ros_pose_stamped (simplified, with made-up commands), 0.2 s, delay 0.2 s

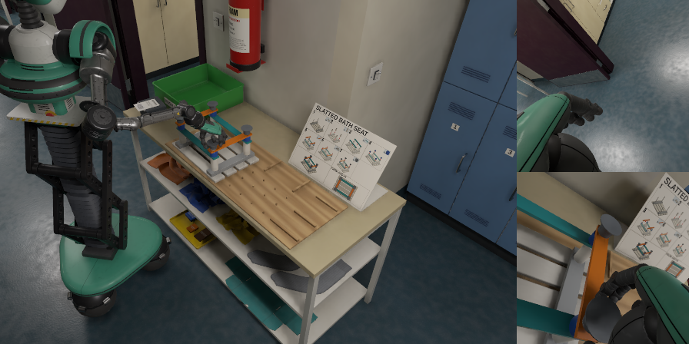R 70 -594 176, -2 0 -100, 55 -83 -1, 47, tips 15 15 124, 24 78 126, 7 78 125, -10 40 66, -21 39 60. L 329 379 331, 0 0 -100, -100 -1 0, 96, tips 15 12 123, 21 -106 124, 4 -106 125, -13 -107 122, -28 -104 102. Base. Camera -1294 -976 1220, 76 10 -65, 15 -99 2
right_pose: {position: {x: 0.0700, y: -0.5942, z: 0.1760}, orientation: {x: -0.957, y: -0.289, z: 0.008, w: 0.003}}
right_gripper: {position: 0.0473}
right_thumb: {thumb_x: 0.0154, thumb_y: 0.0154, thumb_z: 0.1242}
right_index: {index_x: 0.0239, index_y: 0.0780, index_z: 0.1258}
right_middle: {middle_x: 0.0066, middle_y: 0.0775, middle_z: 0.1248}
right_ring: {ring_x: -0.0100, ring_y: 0.0402, ring_z: 0.0660}
right_little: {little_x: -0.0211, little_y: 0.0394, little_z: 0.0596}
left_pose: {position: {x: 0.3288, y: 0.3788, z: 0.3312}, orientation: {x: 0.710, y: -0.704, z: -0.001, w: 0.003}}
left_gripper: {position: 0.0960}
left_thumb: {thumb_x: 0.0151, thumb_y: 0.0120, thumb_z: 0.1231}
left_index: {index_x: 0.0211, index_y: -0.1057, index_z: 0.1242}
left_middle: {middle_x: 0.0040, middle_y: -0.1062, middle_z: 0.1253}
left_ring: {ring_x: -0.0125, ring_y: -0.1069, ring_z: 0.1215}
left_little: {little_x: -0.0281, little_y: -0.1044, little_z: 0.1022}
base: {forward: 0.0000, left: 0.0000, turn_left: 0.000}

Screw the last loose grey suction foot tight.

right_pose: {position: {x: 0.0707, y: -0.5951, z: 0.1760}, orientation: {x: -0.802, y: -0.598, z: 0.004, w: 0.001}}
right_thumb: {thumb_x: 0.0153, thumb_y: 0.0156, thumb_z: 0.1241}
right_index: {index_x: 0.0239, index_y: 0.0779, index_z: 0.1258}
right_middle: {middle_x: 0.0066, middle_y: 0.0772, middle_z: 0.1246}
right_ring: {ring_x: -0.0101, ring_y: 0.0403, ring_z: 0.0651}
right_little: {little_x: -0.0215, little_y: 0.0393, little_z: 0.0590}
left_pose: {position: {x: 0.3287, y: 0.3783, z: 0.3311}, orientation: {x: 0.710, y: -0.704, z: -0.001, w: 0.003}}
base: {forward: -0.0002, left: 0.0001, turn_left: 0.000}
